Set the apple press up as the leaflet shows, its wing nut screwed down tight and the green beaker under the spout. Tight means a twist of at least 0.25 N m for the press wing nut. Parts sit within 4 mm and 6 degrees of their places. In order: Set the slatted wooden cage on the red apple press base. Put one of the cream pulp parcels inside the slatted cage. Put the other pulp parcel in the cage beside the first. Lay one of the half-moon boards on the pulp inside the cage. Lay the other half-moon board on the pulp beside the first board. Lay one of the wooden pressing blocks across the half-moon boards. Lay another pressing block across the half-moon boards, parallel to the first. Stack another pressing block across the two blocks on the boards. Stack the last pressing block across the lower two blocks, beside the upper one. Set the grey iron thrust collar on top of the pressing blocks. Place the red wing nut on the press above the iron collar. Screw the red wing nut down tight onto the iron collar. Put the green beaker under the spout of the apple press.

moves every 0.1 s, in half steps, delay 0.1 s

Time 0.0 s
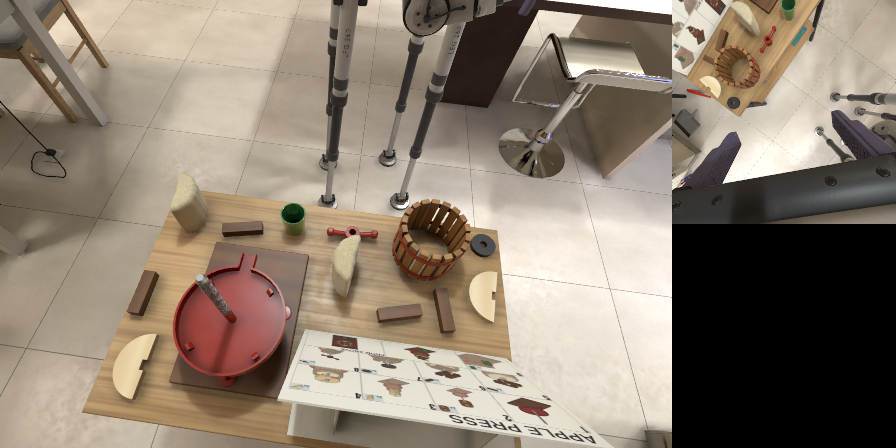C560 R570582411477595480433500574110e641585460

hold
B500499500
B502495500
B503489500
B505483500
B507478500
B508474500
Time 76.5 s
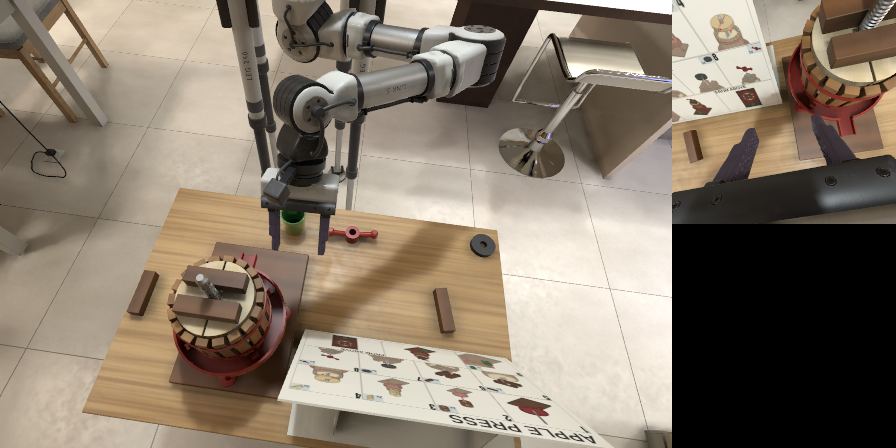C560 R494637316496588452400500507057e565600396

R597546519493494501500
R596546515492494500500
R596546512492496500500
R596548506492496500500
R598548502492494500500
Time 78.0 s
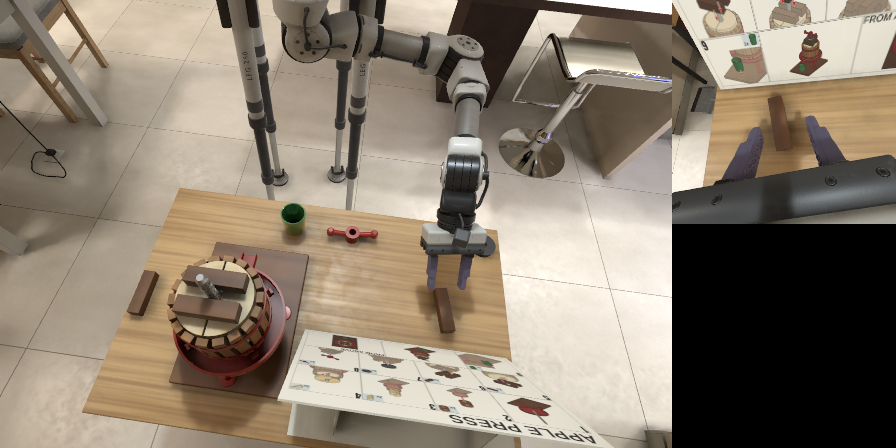C560 R565674314503578438400500495052e577632440

R512508495
hold
R500500500
hold
R500504500
R500524500
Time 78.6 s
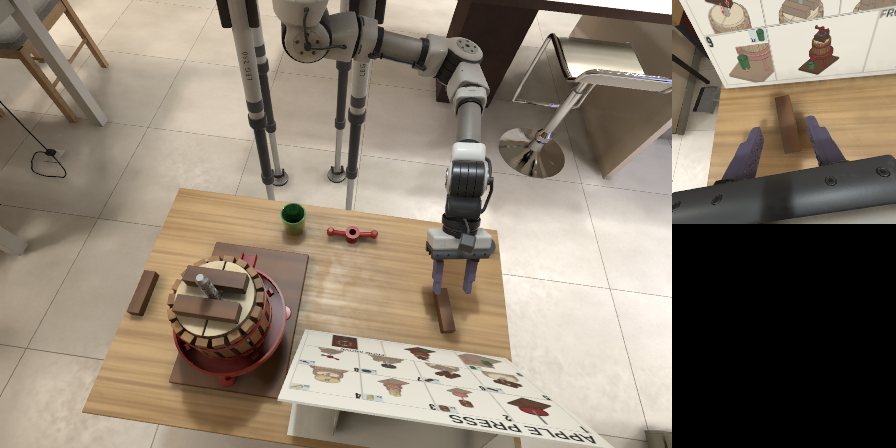C560 R568675313504578437400500494052e576633440

R500546500500498503500
R500558500
R500556500
R499546501
R499532501
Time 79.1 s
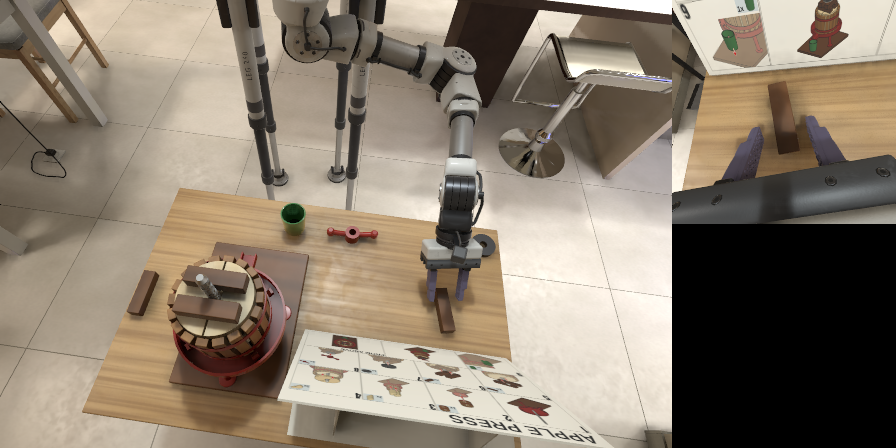C560 R568688313503578437400499494052e575640440

R500518500
hold
hold
R500500500500500500460
R500500500500500500460
R500500500500500500460
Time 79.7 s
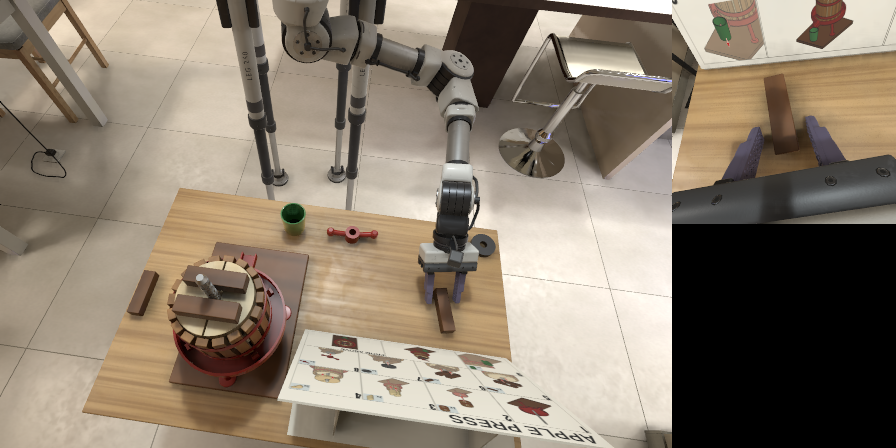C560 R567691313504578437400499493052e574642440

R500500500500500500460
R500500500500500500469
hold
R500496500
R497478500
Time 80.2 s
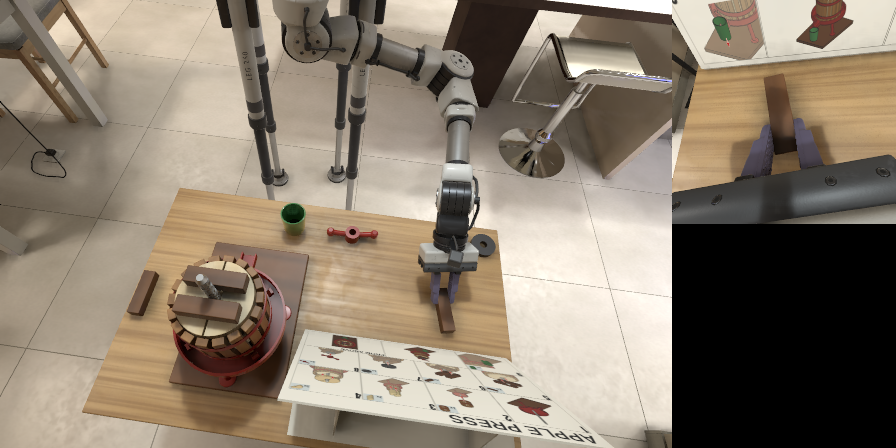C560 R567691313504578437400499493025e574642440

R490456498
R470440498
R448430494500502500500
R432430489500504500500
R423434487500504500500
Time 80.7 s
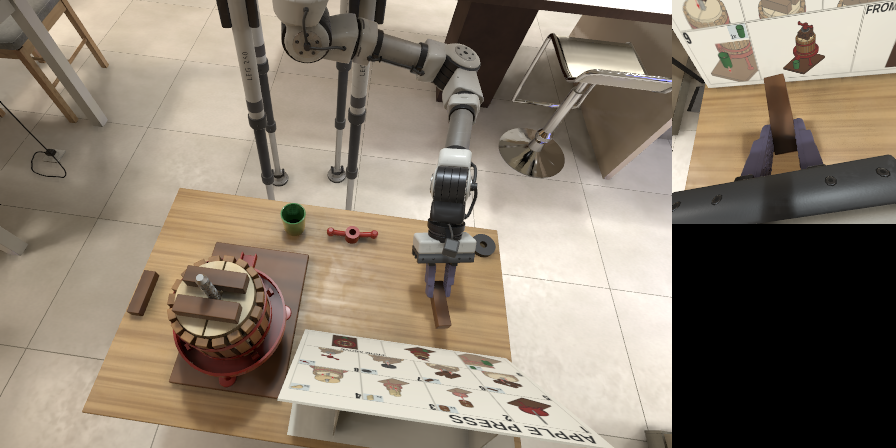C560 R560677312503578437400499494025e576637438

R418438489500504500500
R415438489500504500500
R415440489500506500500
R414442487500506500500
R414442487500506500500
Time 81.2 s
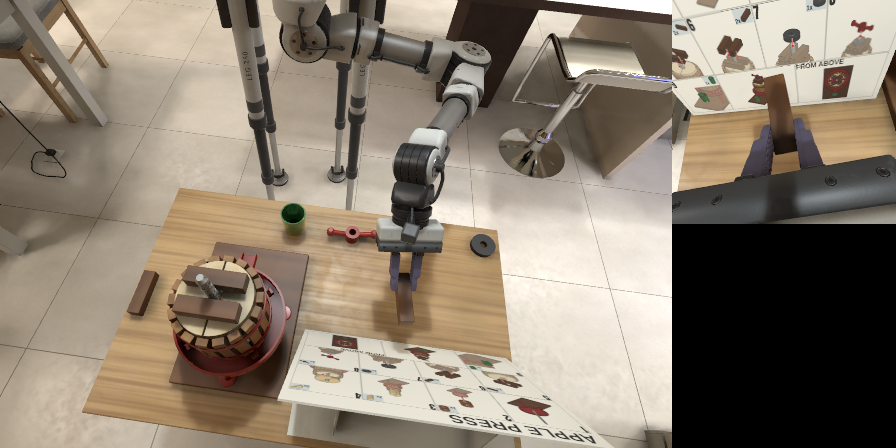C560 R537660309501578437400500499025e577628428

R414442487500506500500
R413444488500506500500
R413444488500506500500
R411444487500506500500
R411446487499506501500
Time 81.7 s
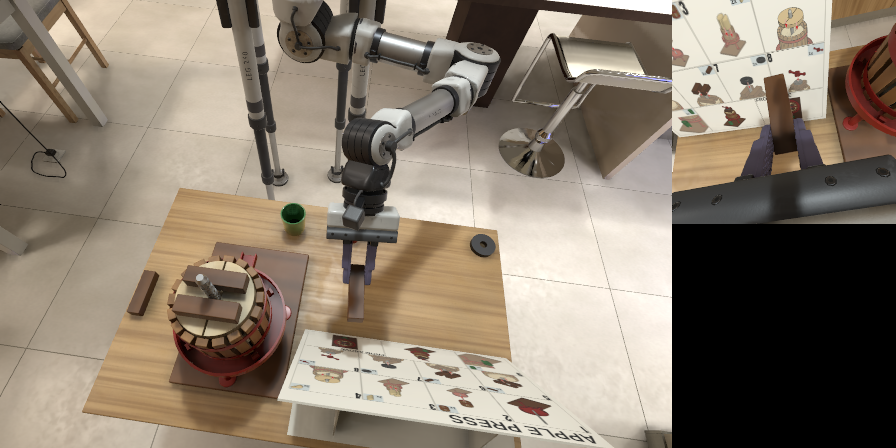C560 R514644306498578437400500504025e573618411

R411446487499504501500
R411448487500504500500
R410448486500506500500
R411450487
R414454487500504500500
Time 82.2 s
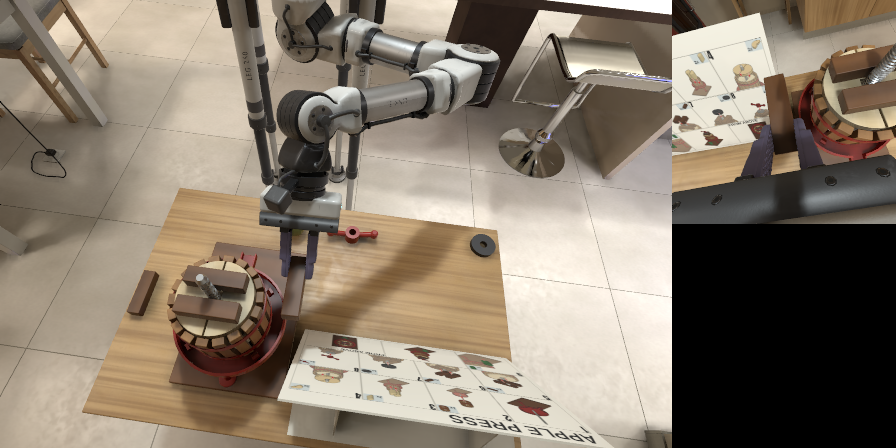C560 R490630302495578437400500508025e564606393

R418462489500504500500
R431470491
R444480492499502501500
R459492494
R472502496
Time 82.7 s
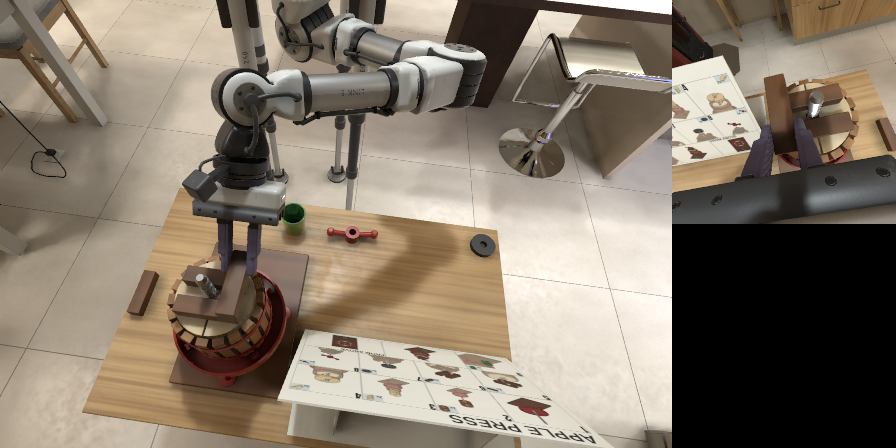C560 R471622299493578438401499511025e552598379

hold
R496500498
hold
R500500500
R500502500
R496508501
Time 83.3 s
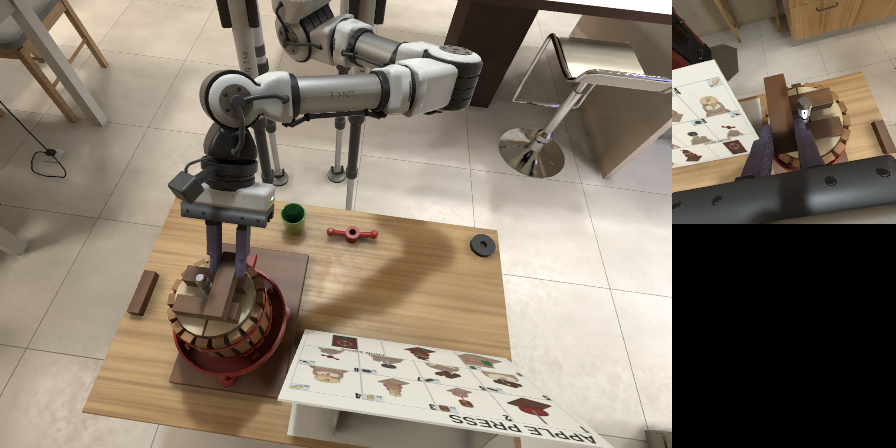C560 R468622299493578437401499511025e550597377

R492516500500502500500
R492522500
R496522501
R499516501
R500510500
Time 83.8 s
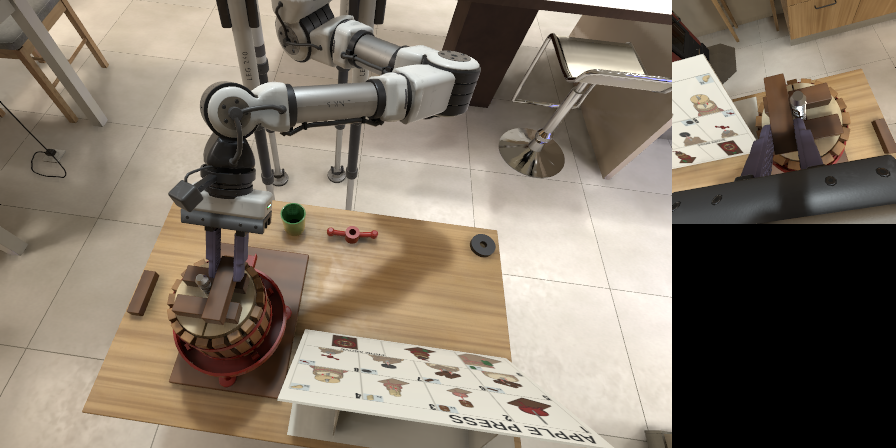C560 R467627299492578437401499511025e550599376

hold
R500502500500500500510
R500502500499500499508
hold
R500500500500500500500
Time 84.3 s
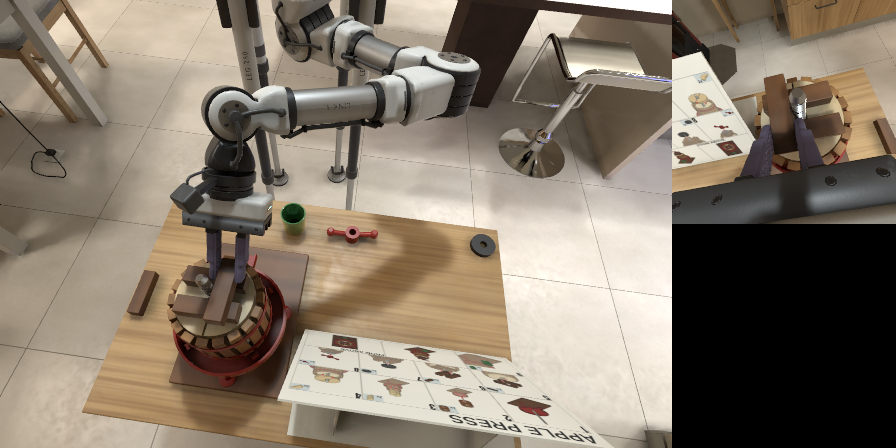C560 R467628299493577437401500511033e550600376

R500496500
R500478500
R496460501
R473452509
R447458519500500500519
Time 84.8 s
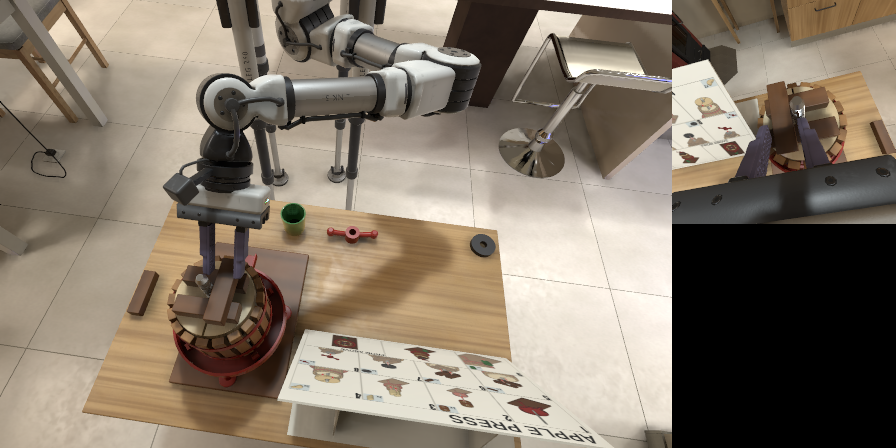C560 R466622299493577437401500511033e549597376

R424486524
R414518528
R410538529
R413544529
R415550530
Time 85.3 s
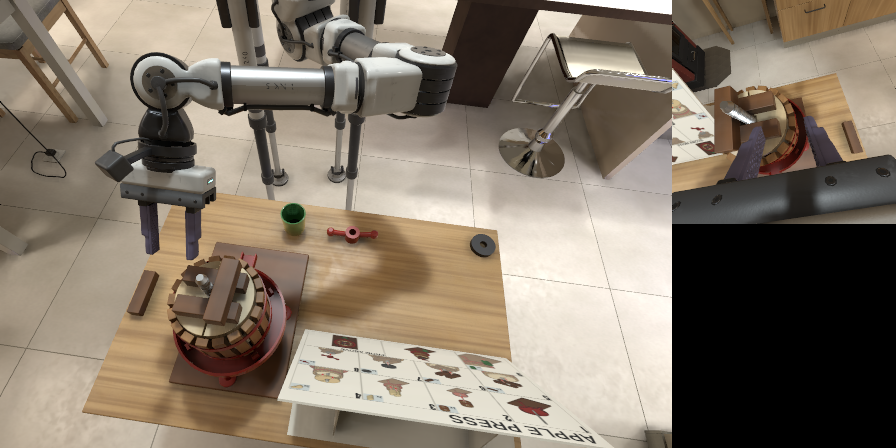C560 R444624306493577437401500511052e536592368

R418554527
R423560526
R426564526
R430570524501500501500
R433574522
